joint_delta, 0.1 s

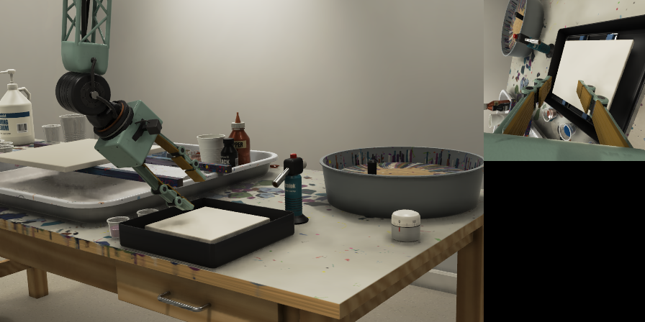R joints 33 53 135 -20 -52 72, 713 -331 902, 70 -13 -70, -71 -12 -69, 66. Torso joints 224. Base. Camera -362 -1372 1236, 76 62 -18, 63 -78 -4

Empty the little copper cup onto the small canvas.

R426507511651467405500 B500500500
